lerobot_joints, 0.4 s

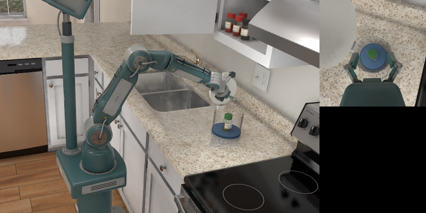R joints 13 21 93 48 32 114, 658 -69 184, 71 23 -66, 32 -95 1, 63. Camera -442 -1406 930, 43 79 -43, 89 -45 6
{"j1.pos": 13.1, "j2.pos": 20.7, "j3.pos": 92.7, "j4.pos": 47.8, "j5.pos": 31.6, "j6.pos": 114.1, "grip.pos": 90}

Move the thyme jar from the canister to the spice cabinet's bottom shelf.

{"j1.pos": 11.0, "j2.pos": 24.9, "j3.pos": 85.5, "j4.pos": 22.0, "j5.pos": 43.5, "j6.pos": 137.5, "grip.pos": 90}
